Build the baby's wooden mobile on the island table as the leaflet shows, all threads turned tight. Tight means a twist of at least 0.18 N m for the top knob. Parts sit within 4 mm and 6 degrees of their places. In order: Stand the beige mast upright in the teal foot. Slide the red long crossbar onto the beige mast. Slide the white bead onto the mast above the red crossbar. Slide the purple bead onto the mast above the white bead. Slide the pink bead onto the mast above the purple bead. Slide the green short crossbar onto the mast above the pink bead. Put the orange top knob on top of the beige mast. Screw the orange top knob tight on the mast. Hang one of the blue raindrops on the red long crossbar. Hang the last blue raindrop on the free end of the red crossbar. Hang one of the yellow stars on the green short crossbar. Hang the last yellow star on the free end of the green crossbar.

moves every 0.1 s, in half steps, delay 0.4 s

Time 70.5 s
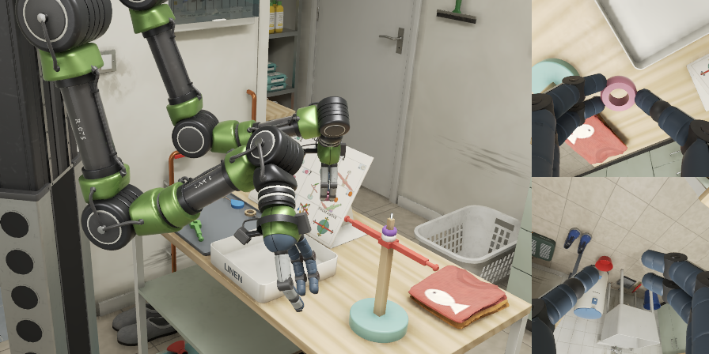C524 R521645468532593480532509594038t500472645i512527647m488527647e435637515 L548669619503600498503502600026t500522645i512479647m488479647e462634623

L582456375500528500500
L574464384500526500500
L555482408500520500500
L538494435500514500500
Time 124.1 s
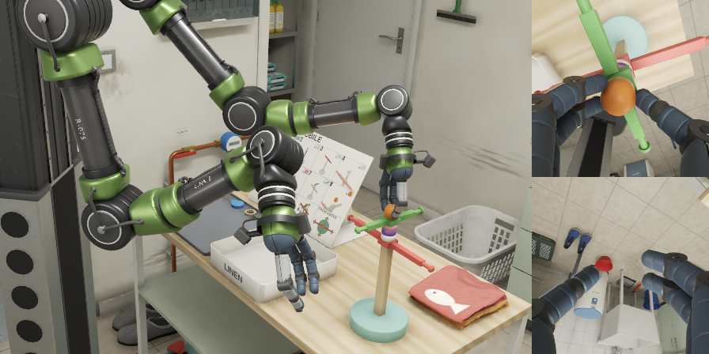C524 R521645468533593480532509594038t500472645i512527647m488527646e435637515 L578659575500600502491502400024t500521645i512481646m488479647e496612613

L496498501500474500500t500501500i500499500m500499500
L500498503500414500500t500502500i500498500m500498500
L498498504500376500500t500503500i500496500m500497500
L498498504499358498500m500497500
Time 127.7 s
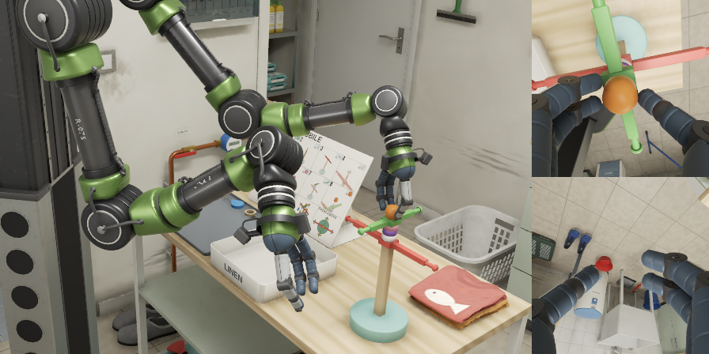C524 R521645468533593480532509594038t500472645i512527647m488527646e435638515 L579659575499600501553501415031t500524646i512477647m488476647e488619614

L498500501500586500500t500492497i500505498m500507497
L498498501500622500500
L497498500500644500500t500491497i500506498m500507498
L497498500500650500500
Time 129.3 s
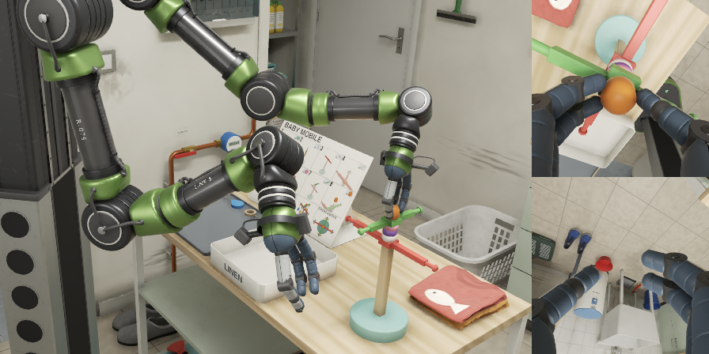C524 R521645467533593481532509594038t500472645i512527647m488527646e435638515 L579659575500600501468500405029t500523645i512478646m488477647e500608613

L498498501499372498500t500495500m500506500
L497498500499402498500t500495500i500505500
L497498500499464498500t500498499i500501500m500502499
L497498500500526500500t500495498i500502499m500504498
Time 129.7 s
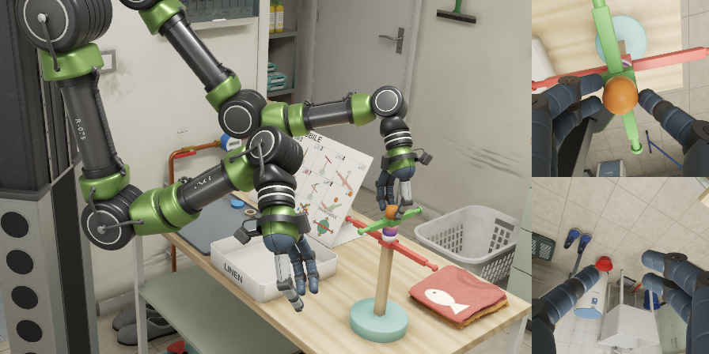C524 R521645468533593480532509594038t500472645i512527647m488527646e435638515 L579659575499600501543501410032t500525645i512476646m488476647e491617614

L498500501502586499500t500492497i500505498m500506497
L498498501500622500500m500506498
L497498500500642500500t500492497i500506498m500507498
L497498500498650501500t500492498
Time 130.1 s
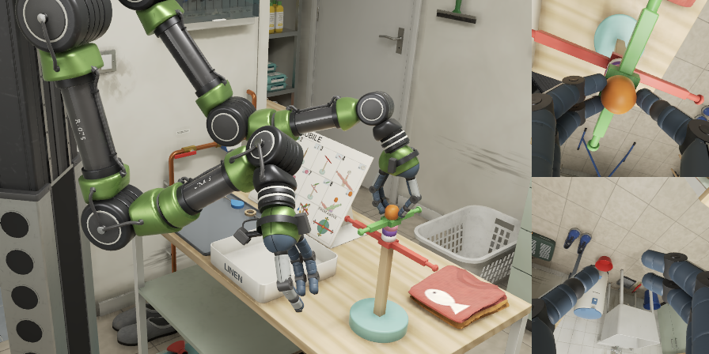C524 R521645467533593481532509594038t500472645i512527647m488527646e435637515 L579659575500600500578500437026t500522645i512479647m488479647e485622613

L497498500498652501500
L496498501497648502500
L494498499497630502500
L494496499497598502500t500494498i500505499m500505499
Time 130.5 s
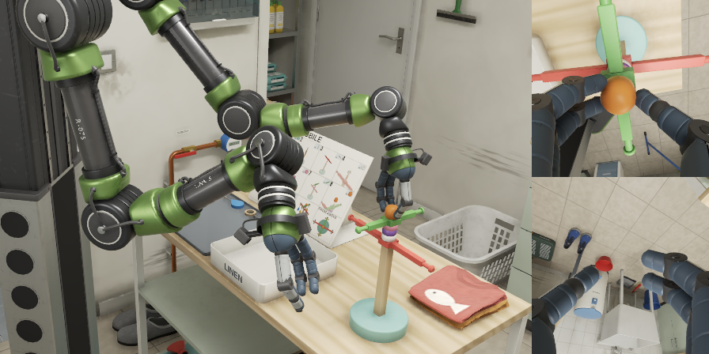C524 R521645468533593481532509594038t500472645i512527647m488527646e435637515 L579659575500600501524501403024t500521645i512480646m488479646e490618614

L494496499498536501500t500498500i500502500m500502500
L496498501500474500500t500501500i500499500m500499500
L497498502502414499500t500502500i500498500m500498500
L498498504502378499500t500503500i500497500m500497500
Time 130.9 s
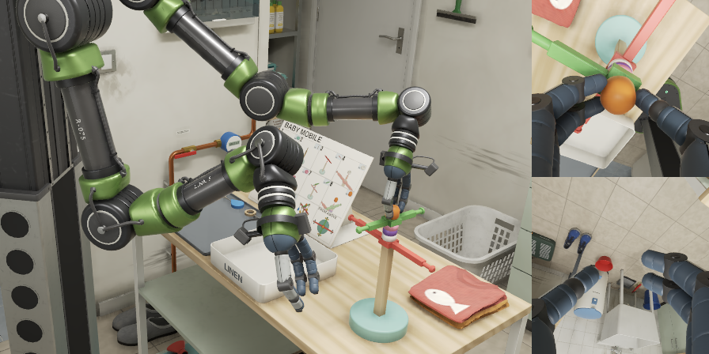C524 R521645467533593480532509594038t500472645i512527647m488527646e435637515 L578659575500600500444500417024t500521645i512480646m488479646e503605612

L500498503499358498500
L498498501499350498500
L498498501499350498500
L497498500499352498500t500496500i500504500m500505500
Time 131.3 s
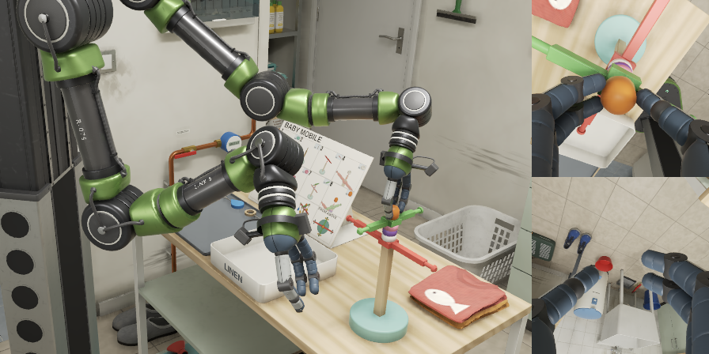C524 R521645467533593481532509594038t500472645i512527647m488527646e435638515 L578659575500600501468501405029t500523645i512478646m488477647e500608613

L498498501498372497500t500495500i500505500
L497498500498402497500t500495500m500505500
L498498501499464498500t500498499i500501499m500501499
L497498500500526500500t500495498i500502499m500504498
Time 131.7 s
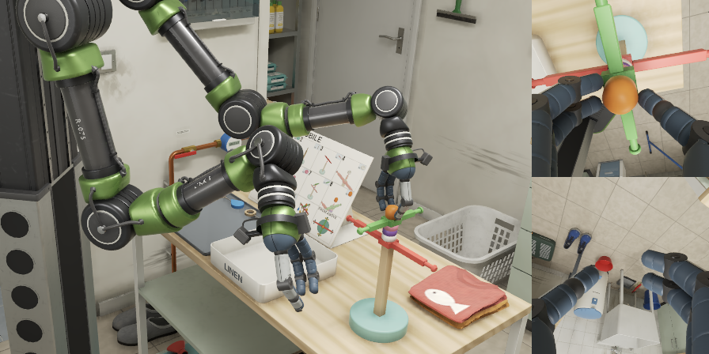C524 R521645468533593480532509594038t500472645i512527647m488527646e435638515 L579659575499600501553501415030t500524645i512477647m488477647e488619614

L498500501500586500500t500492496i500504498m500507497
L497498500500622500500t500493497
L497498500500644500500t500493498i500506499m500508498
L497496500498650501500
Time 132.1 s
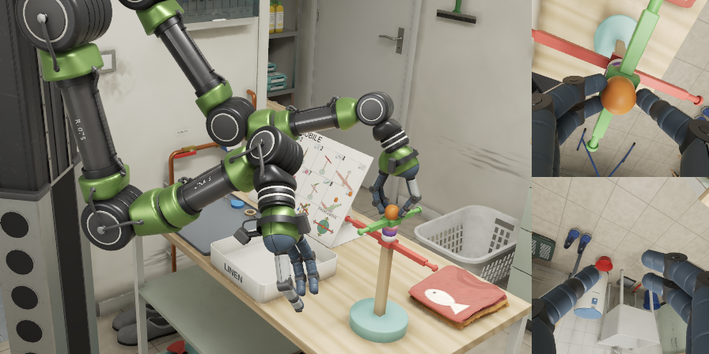C524 R521645467533593481532509594038t500472645i512527647m488527646e435637515 L579659575500600500580500440026t500522646i512480646m488478647e484622612

L497496500498652501500i500505499
L497496500498648501500
L494496499497628500500
L494496499497602502500
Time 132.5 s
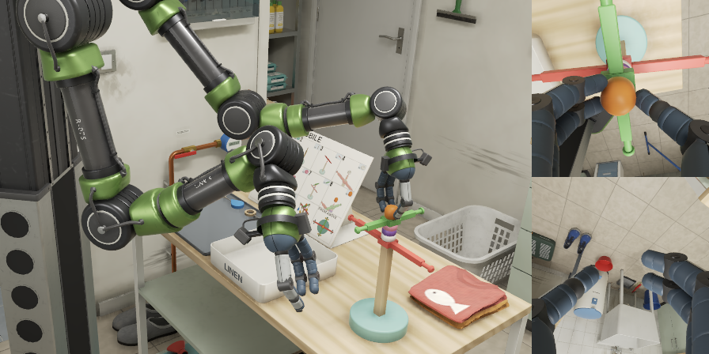C524 R521645468533593480532509594038t500472645i512527647m488527646e435637515 L579659575500600501512501401024t500521645i512480646m488479646e493615614

L494496499498564501500
L496496501
hold
hold
